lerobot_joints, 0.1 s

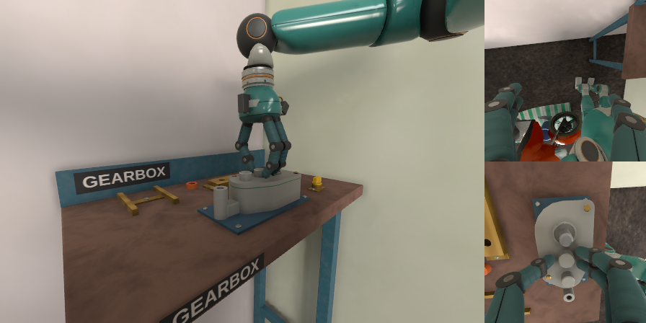R joints 112 89 -79 115 103 -86 -137, 454 -290 76, -6 -1 -100, -99 -14 6, 31, tips 0 -24 145, 12 23 146, -12 25 147. L joints 37 139 17 99 -38 102 -61, 366 328 345, 0 0 -100, 0 -100 0, 126, tips 0 75 145, 12 -74 147, -12 -74 147. Torso joints 369. Base. Head -34 10. Camera 170 -52 149, 81 -56 -17, -57 -82 0
{"right_j1.pos": 111.6, "right_j2.pos": 88.6, "right_j3.pos": -79.2, "right_j4.pos": 115.1, "right_j5.pos": 102.8, "right_j6.pos": -86.4, "right_j7.pos": -136.7, "right_grip.pos": 25, "right_thumb_x.pos": 0.0, "right_thumb_y.pos": -24.4, "right_thumb_z.pos": 144.8, "right_index_x.pos": 11.5, "right_index_y.pos": 23.4, "right_index_z.pos": 146.1, "right_middle_x.pos": -11.5, "right_middle_y.pos": 24.6, "right_middle_z.pos": 147.0, "left_j1.pos": 37.4, "left_j2.pos": 138.9, "left_j3.pos": 16.6, "left_j4.pos": 99.4, "left_j5.pos": -38.3, "left_j6.pos": 101.8, "left_j7.pos": -60.7, "left_grip.pos": 100, "left_thumb_x.pos": 0.0, "left_thumb_y.pos": 75.1, "left_thumb_z.pos": 145.4, "left_index_x.pos": 11.5, "left_index_y.pos": -74.1, "left_index_z.pos": 146.5, "left_middle_x.pos": -11.5, "left_middle_y.pos": -74.1, "left_middle_z.pos": 146.5, "t1.pos": 369.0, "forward.pos": 0.0, "left.pos": 0.0, "turn_left.pos": 0.0, "pan.pos": -34.4, "tilt.pos": 9.5}

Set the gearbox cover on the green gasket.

{"right_j1.pos": 111.5, "right_j2.pos": 88.6, "right_j3.pos": -79.2, "right_j4.pos": 115.0, "right_j5.pos": 102.8, "right_j6.pos": -86.4, "right_j7.pos": -136.7, "right_grip.pos": 29, "right_thumb_x.pos": 0.0, "right_thumb_y.pos": -29.5, "right_thumb_z.pos": 145.5, "right_index_x.pos": 11.5, "right_index_y.pos": 24.0, "right_index_z.pos": 146.1, "right_middle_x.pos": -11.5, "right_middle_y.pos": 24.3, "right_middle_z.pos": 146.0, "left_j1.pos": 37.3, "left_j2.pos": 138.9, "left_j3.pos": 16.6, "left_j4.pos": 99.4, "left_j5.pos": -38.3, "left_j6.pos": 101.8, "left_j7.pos": -60.7, "left_grip.pos": 100, "left_thumb_x.pos": 0.0, "left_thumb_y.pos": 75.1, "left_thumb_z.pos": 145.4, "left_index_x.pos": 11.5, "left_index_y.pos": -74.1, "left_index_z.pos": 146.5, "left_middle_x.pos": -11.5, "left_middle_y.pos": -74.1, "left_middle_z.pos": 146.5, "t1.pos": 369.0, "forward.pos": 0.0, "left.pos": 0.0, "turn_left.pos": 0.0, "pan.pos": -34.4, "tilt.pos": 9.5}
